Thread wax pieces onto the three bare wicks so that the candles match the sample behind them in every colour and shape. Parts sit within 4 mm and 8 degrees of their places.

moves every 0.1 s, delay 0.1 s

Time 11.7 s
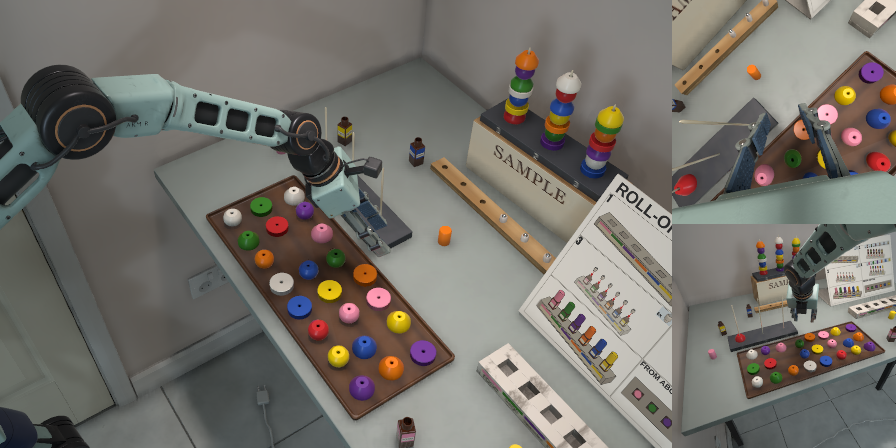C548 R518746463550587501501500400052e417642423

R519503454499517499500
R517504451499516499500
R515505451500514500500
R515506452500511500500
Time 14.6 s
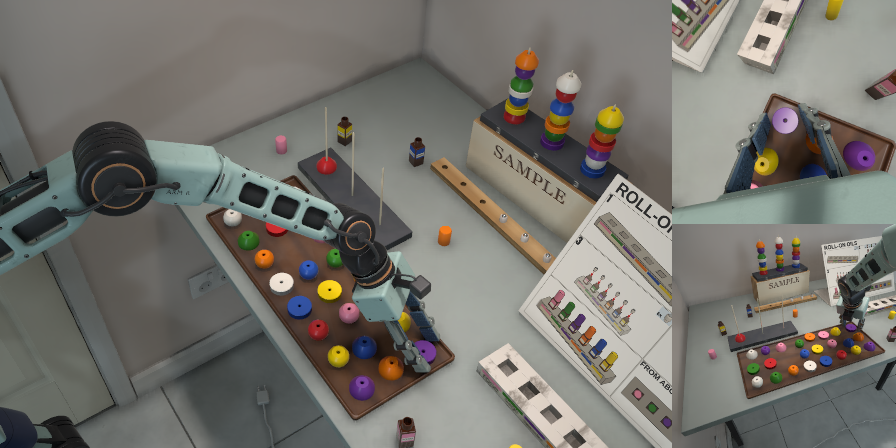C548 R535762416547587483466500406052e430654411

hold
hold
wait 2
R500499500
R500492500
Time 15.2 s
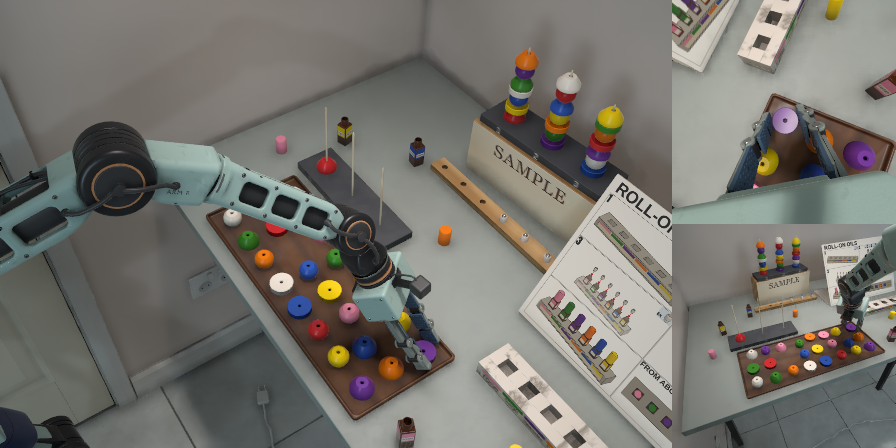C548 R535762416547587483466500406042e430654411

R500483500
R499475502
R497472507
R494469520500498500500
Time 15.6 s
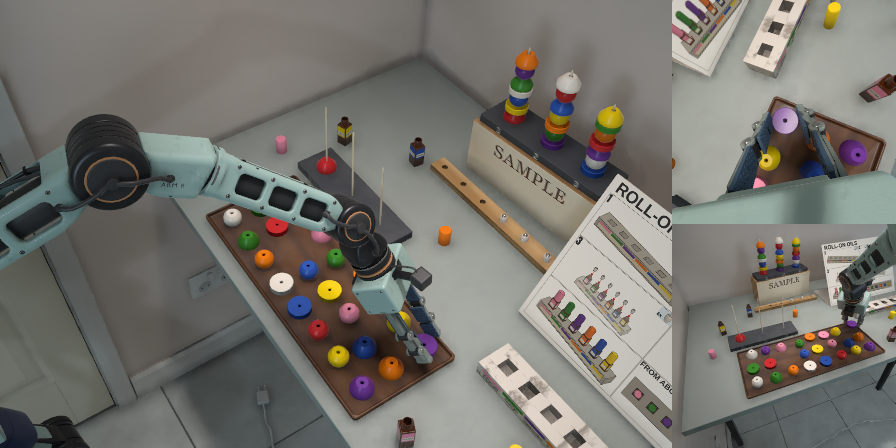C548 R535755417547587483466500406042e429649410

R490467532500495500500
R488470538500492500500
R487473541500488501500
R488476541500485501500
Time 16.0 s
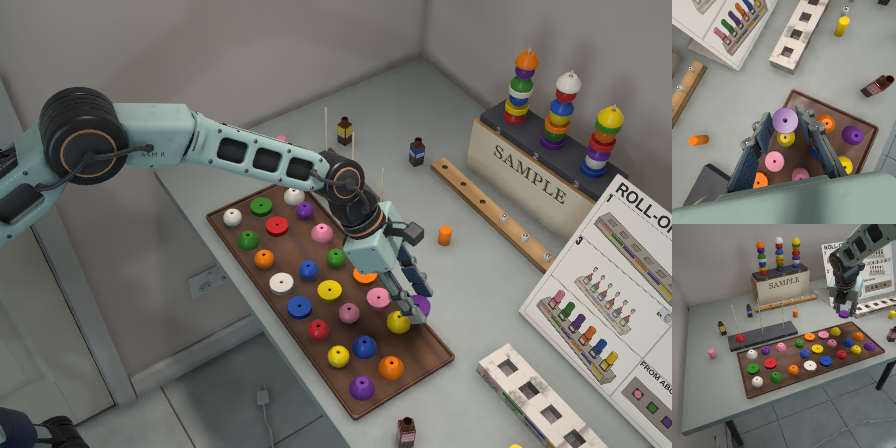C548 R531741429548586487473500404042e423641413

R488477541500483500500e492484496
R488480539500483500500
R488482537500483500500
R489484536501483500500
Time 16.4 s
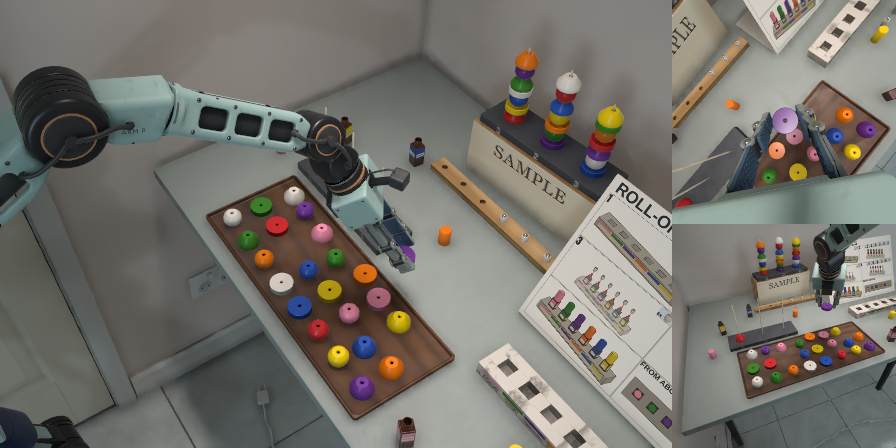C548 R525731447550586498498499400042e419634412

R489484536501482501500
R489484536500482501500
R489485537500483500500
R487485539501483500500
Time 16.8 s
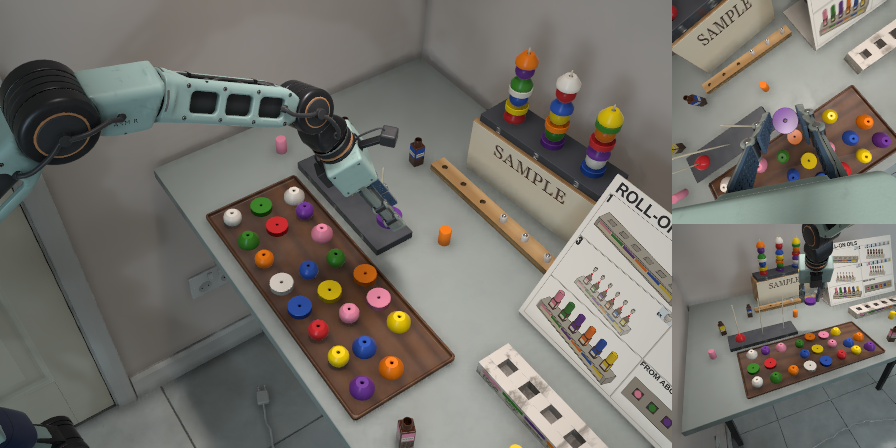C548 R520724463549587512524499403042e418631410

R487484540501483501500
R487484542500483501500
R486484545500484500500
R485484546501488500500
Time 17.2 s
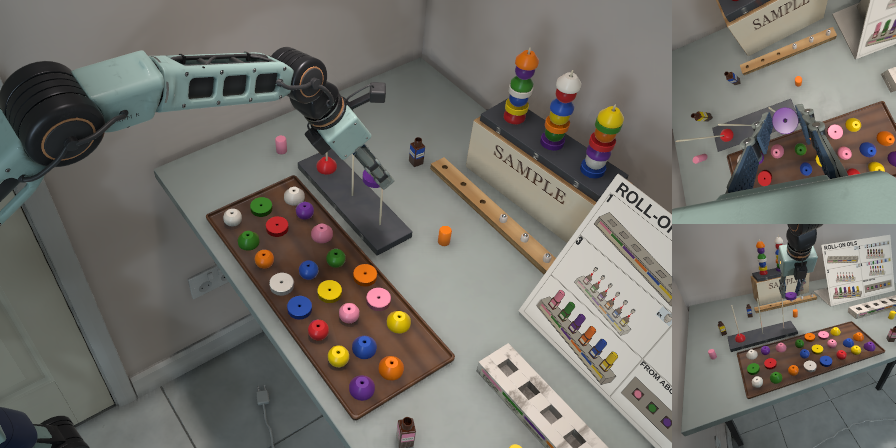C548 R514717481543587524549500413042e419632411

R486485543501491500500
R489488536500494500500
R491490528
R493492522
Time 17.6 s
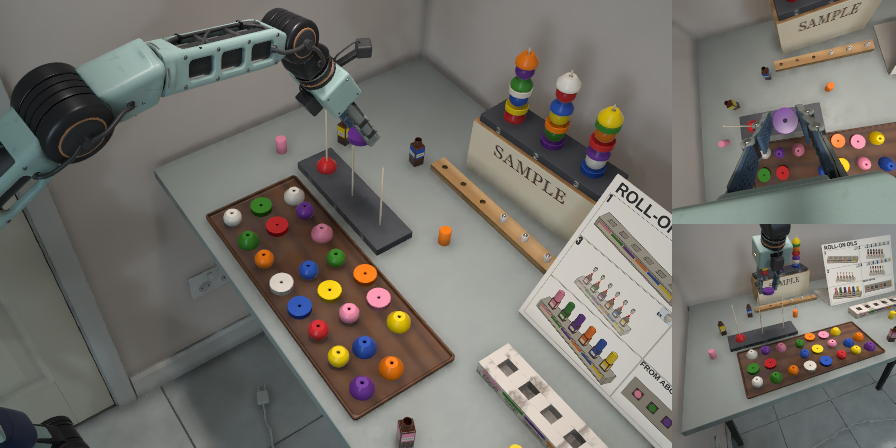C548 R508710499539587530561500421042e418638418

R495495516
R498496510
R499498506
R499499502
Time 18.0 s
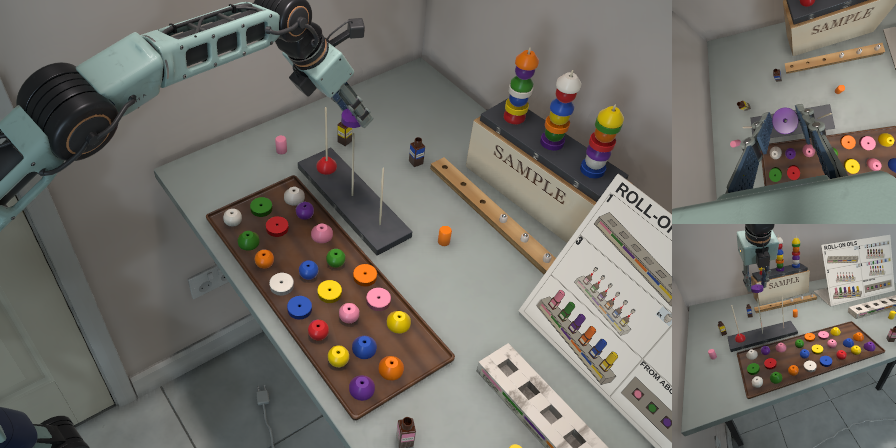C548 R506707506539587530561500421042e417642423

R499499501
hold
R500500500
hold
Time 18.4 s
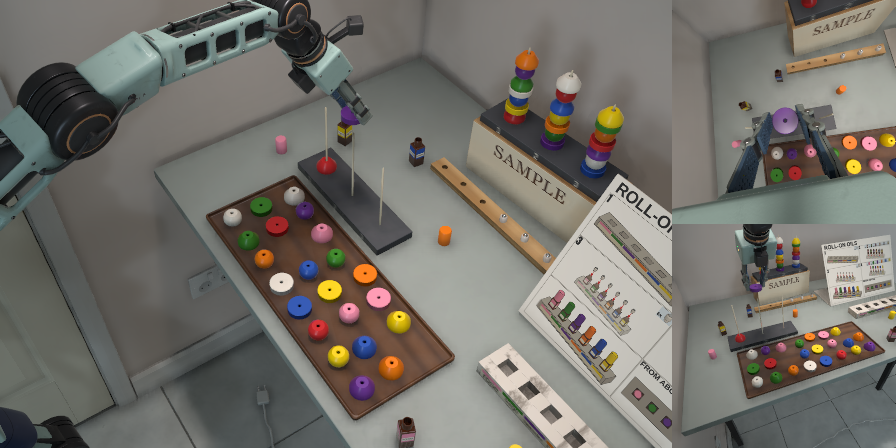C548 R506707507539587530561500421042e417642423

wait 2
R501508500
R502516501
R502520501
R500517500
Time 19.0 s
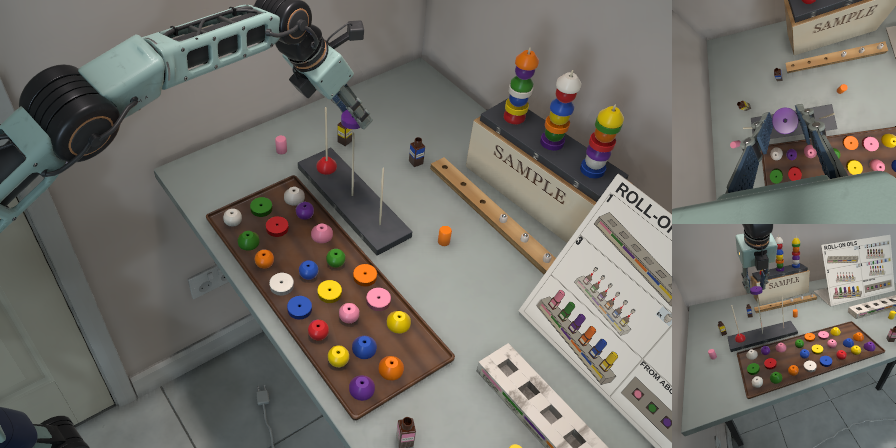C548 R506710507539587530561500421042e418643424

R499513499
R500510500
R500513500
R500519500
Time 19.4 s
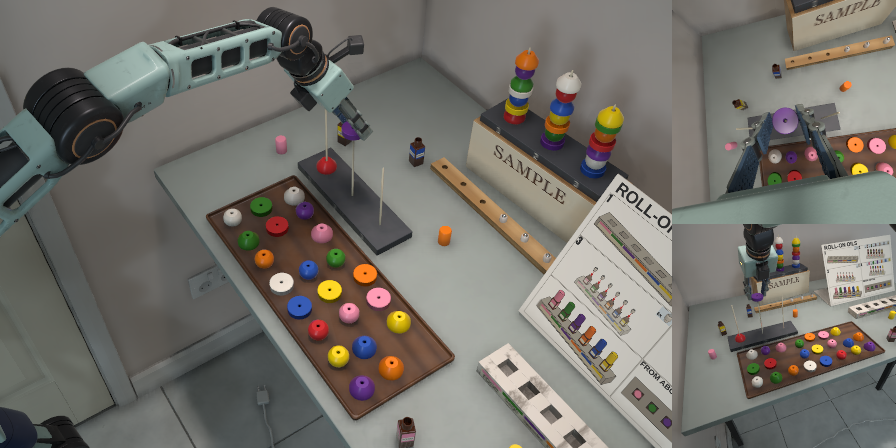C548 R506717507539587530561500421042e418644424

R500530500
R500542500
R500549501
R500550500
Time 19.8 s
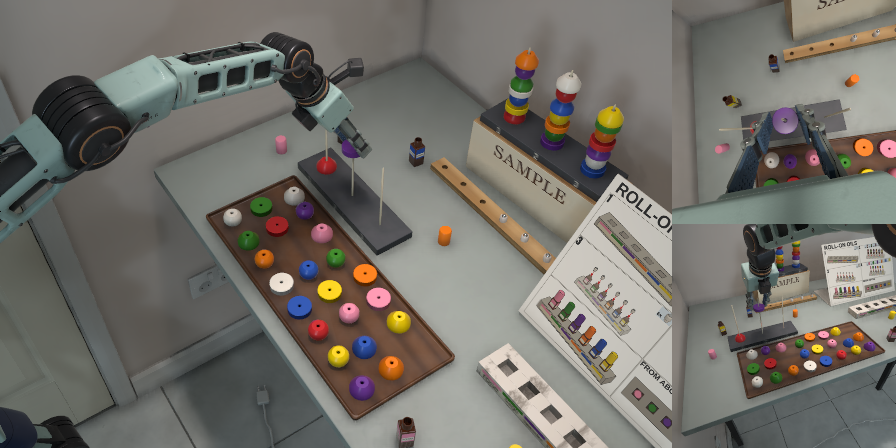C548 R506730507539587530561500421042e420648425

R499545500
R499538500501499499500
R500530500
R500524500500500500500
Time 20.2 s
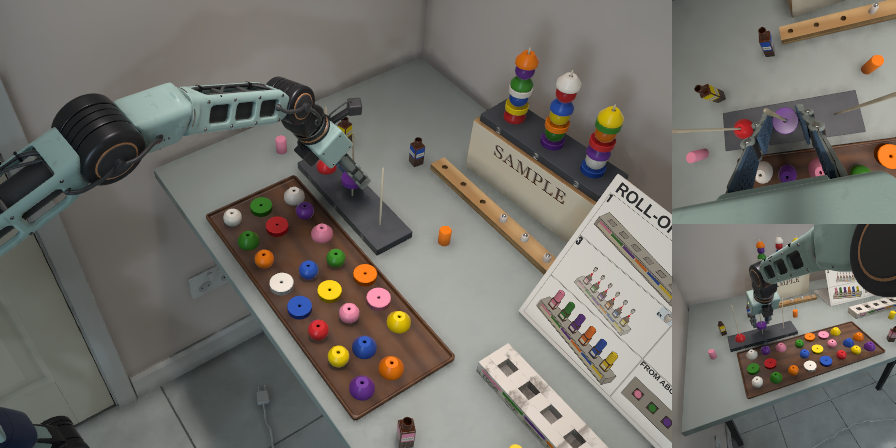C548 R506750508539587531562500421042e422657427

R499516500e504511500
R500510500500500500510
R500504500
hold
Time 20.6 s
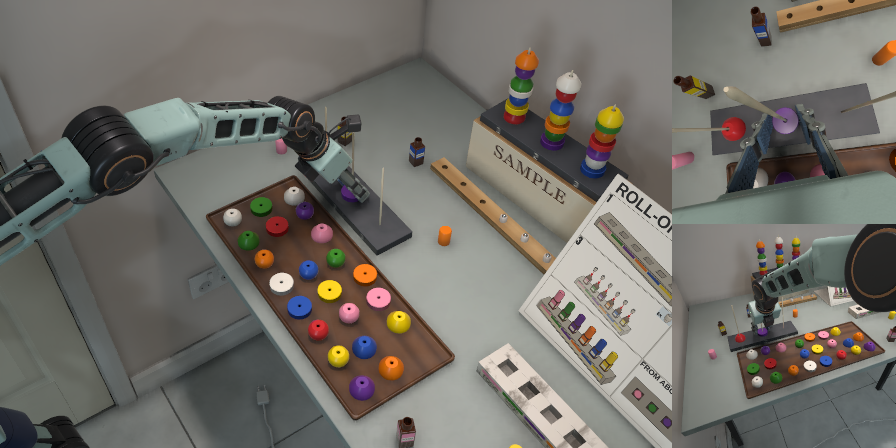C548 R506758507539587531562500421044e423662428

hold
hold
hold
R500491500
R499482499
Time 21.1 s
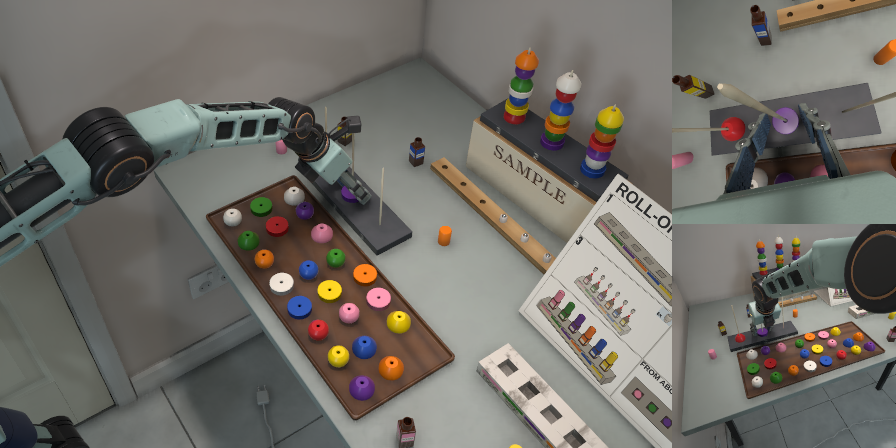C548 R506758508539587531562500421053e423663428

R496477494
R493477488
R488481474500501500500
R483487461500502501500
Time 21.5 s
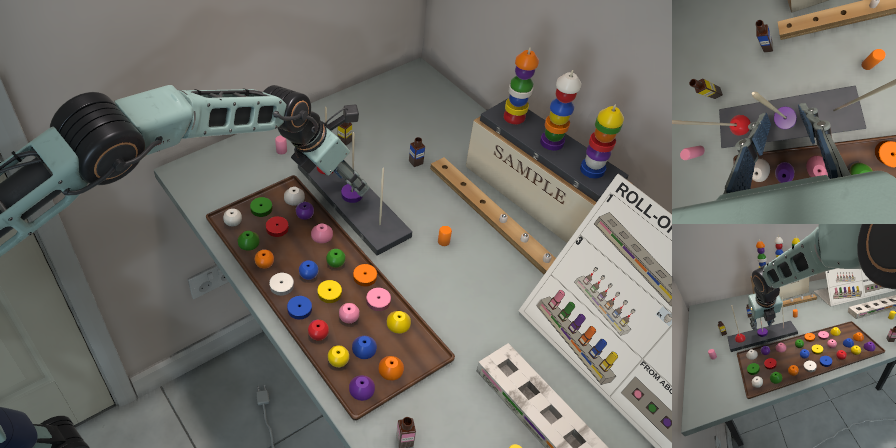C548 R504749505540586531562500421052e422653425

R481493454500502501500
R482498451499502501500
R483501450499502501500
R484502449500503501500
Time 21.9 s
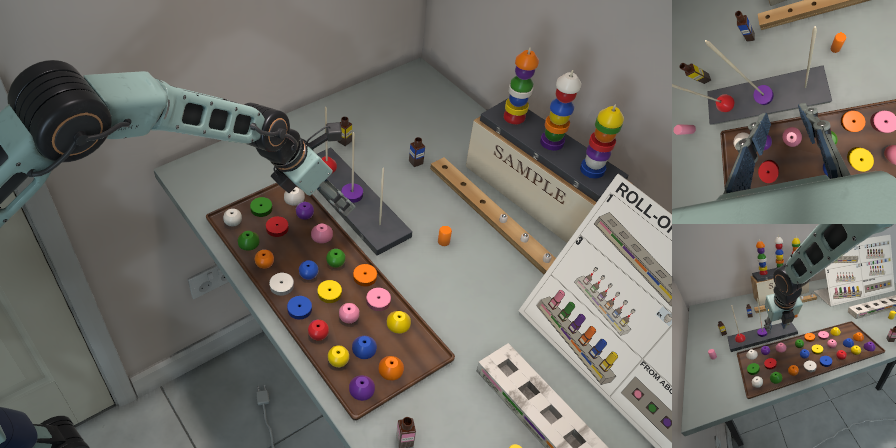C548 R496745483541586530559500419052e416631413

R484504449500503501500
R485505450499503500500
R485506452499502500500
R485507454499502501500
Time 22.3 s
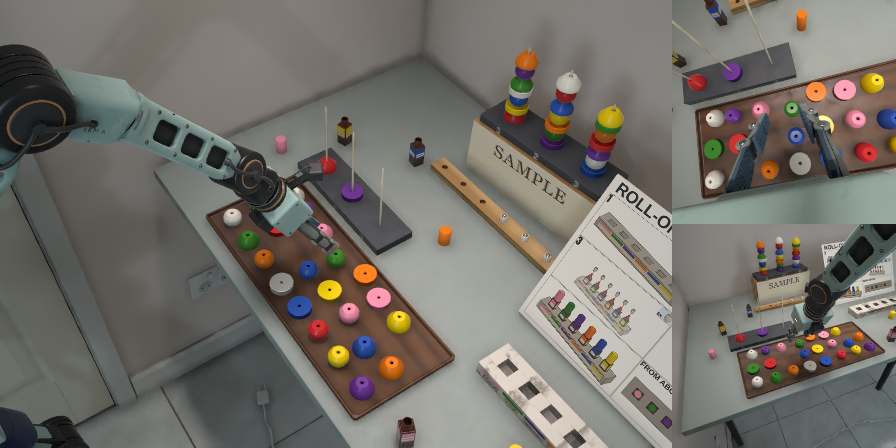C548 R490747463542586529556500417052e412623407

R487507460
R489507468
R492505477
R494504482
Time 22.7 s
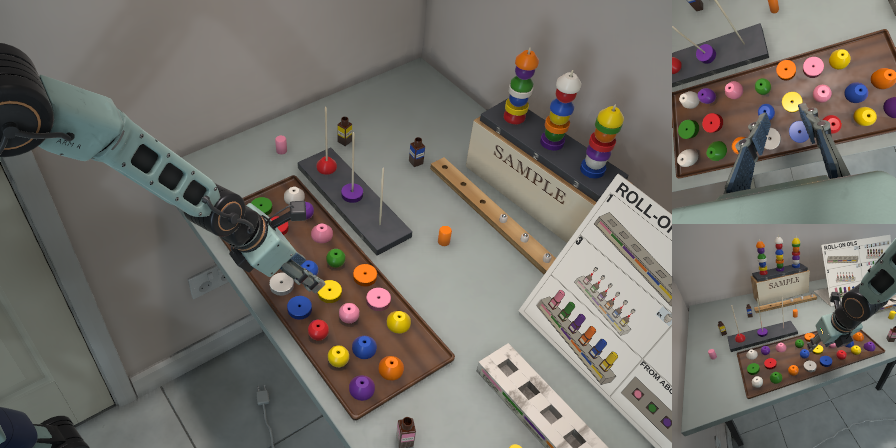C548 R484750446542586527555500416052e411618400

R497502488
R498502493
R499501497
hold
